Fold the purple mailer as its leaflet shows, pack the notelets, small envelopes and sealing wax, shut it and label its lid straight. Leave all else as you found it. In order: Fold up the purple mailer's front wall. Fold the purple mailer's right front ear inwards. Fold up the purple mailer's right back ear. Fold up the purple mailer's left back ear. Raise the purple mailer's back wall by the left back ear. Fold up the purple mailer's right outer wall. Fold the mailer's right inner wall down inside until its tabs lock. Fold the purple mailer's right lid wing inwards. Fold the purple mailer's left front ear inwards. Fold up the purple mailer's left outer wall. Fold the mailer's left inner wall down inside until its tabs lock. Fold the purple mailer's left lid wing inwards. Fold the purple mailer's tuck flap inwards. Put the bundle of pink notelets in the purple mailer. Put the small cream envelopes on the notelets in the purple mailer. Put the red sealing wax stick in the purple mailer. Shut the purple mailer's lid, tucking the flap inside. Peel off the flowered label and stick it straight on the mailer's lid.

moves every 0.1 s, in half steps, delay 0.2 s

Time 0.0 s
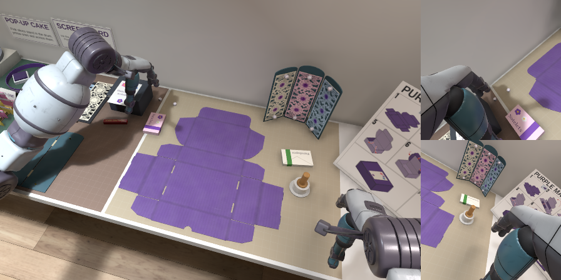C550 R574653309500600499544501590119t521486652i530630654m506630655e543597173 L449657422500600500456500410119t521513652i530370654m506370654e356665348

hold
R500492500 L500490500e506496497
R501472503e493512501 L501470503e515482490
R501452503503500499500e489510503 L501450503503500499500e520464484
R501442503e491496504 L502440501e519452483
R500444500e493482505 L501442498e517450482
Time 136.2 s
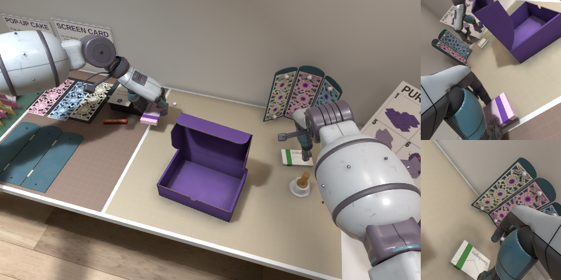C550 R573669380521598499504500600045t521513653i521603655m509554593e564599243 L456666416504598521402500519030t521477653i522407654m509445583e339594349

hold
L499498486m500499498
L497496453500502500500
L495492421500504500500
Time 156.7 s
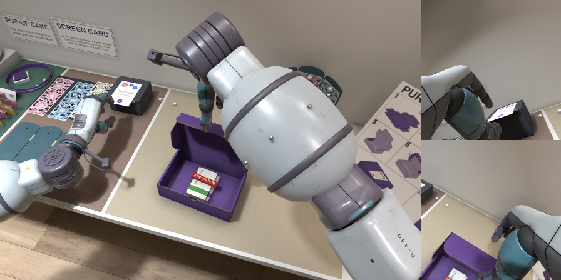C550 R505622367496599490537510592044t522513653i521603655m509554592e562592256 L425661409518559579504580440019t522469653i523415654m509446593e313650296

hold
R498528499496500502500
R496554499493502502500
R495564496490502502500
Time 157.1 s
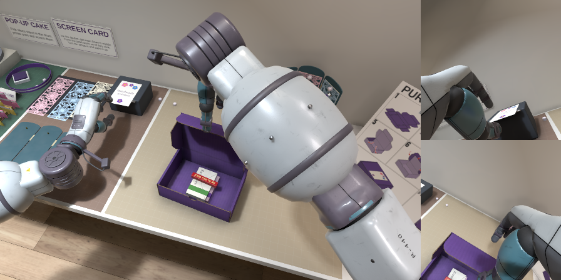C550 R504624366495599490537511592044t522513653i521603655m509554592e562593256 L425661409519558580504580441019t522469653i523415654m509446593e313650295

R498550493492500504500
R496532483493500502500
R490516474495500503500 L500500500
R485506465492500504500e506494489
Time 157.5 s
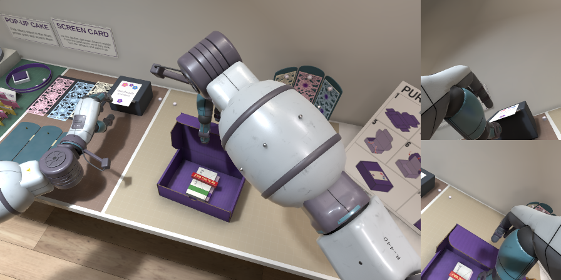C550 R504634365493598484538517591044t522513653i521603655m509554592e560597255 L425661409519558579504580441019t522469653i523415654m509446593e313650295

R485506459489500504500
R483508460485500506500i500499500
R483518460484500507500t500502500i501500500
R484530463493500502500t500504500i501497500
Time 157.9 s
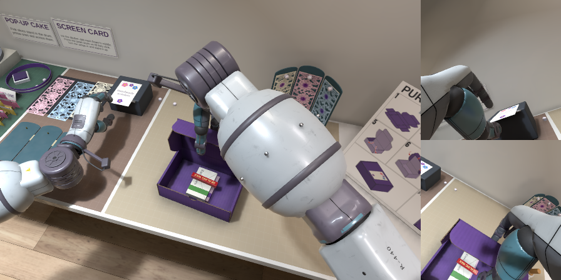C550 R500636356490597476537526589045t522513653i521603655m509554592e561597253 L425661409519558580504580441019t522469653i523415654m509446593e313650295

R485542465505500497500t500507500i501494500m500500497
R487550469518500494500m500499496
R492554475525500492500t500506500i500494500
R494552482530500488500t500506500i500495500m500500497
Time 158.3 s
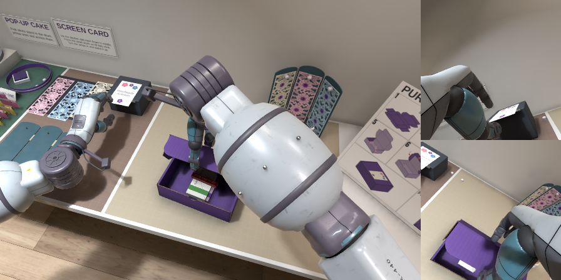C550 R497643349491597477537525589039t522518653i522600655m509554591e563600247 L425661410519558579504580441019t522469653i523415654m509446593e313650295

R496548489533500485500i500495500m500501497
R495542491534500487500t500506499i500495499e504518454
R495536491534500487500t500506499i500495499m500501498e504518454
R495532491537500486500t500507499e500522456
